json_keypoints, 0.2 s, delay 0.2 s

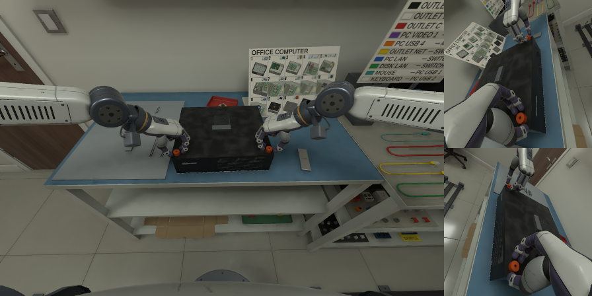R 490 -150 110, 0 -1 -100, 40 92 0, 25, tips 15 26 124, 24 67 125, 6 67 125, -10 41 66, -22 39 59. L 472 153 108, 0 0 -100, -53 85 0, 25, tips 15 -27 124, 24 -67 125, 7 -67 125, -10 -41 66, -21 -39 59. Base. Head 1 48. Camera 129 1 505, 67 1 -74, 1 -100 0
{"right": {"points": [490.2, -149.2, 229.7, 481.3, -170.7, 109.8, 499.4, -129.2, 109.6], "thumb": [14.7, 26.3, 124.3], "index": [23.5, 66.7, 124.9], "middle": [6.4, 66.6, 125.4], "ring": [-10.1, 40.6, 65.5], "little": [-21.7, 39.4, 59.4]}, "left": {"points": [471.5, 153.9, 228.1, 459.8, 172.6, 108.0, 483.8, 134.2, 108.2], "thumb": [14.7, -26.6, 124.5], "index": [23.7, -66.6, 125.2], "middle": [6.5, -67.1, 124.8], "ring": [-9.8, -40.6, 66.1], "little": [-21.0, -39.4, 59.2]}, "base": [0.0, 0.0, 0.000], "head": [0.014, 0.837]}

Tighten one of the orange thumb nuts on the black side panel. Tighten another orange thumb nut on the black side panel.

{"right": {"points": [490.5, -149.8, 229.6, 492.2, -172.7, 109.7, 489.4, -127.8, 109.5], "thumb": [14.8, 26.4, 124.3], "index": [23.5, 66.8, 124.8], "middle": [6.4, 66.5, 125.4], "ring": [-9.9, 40.9, 65.3], "little": [-21.4, 39.5, 59.4]}, "left": {"points": [471.2, 154.4, 228.0, 451.5, 165.7, 108.0, 490.2, 142.2, 108.0], "thumb": [14.8, -26.7, 124.5], "index": [23.7, -66.7, 125.5], "middle": [6.5, -67.3, 124.8], "ring": [-9.9, -40.6, 65.3], "little": [-21.5, -39.3, 58.7]}, "base": [0.0, 0.1, 0.000]}
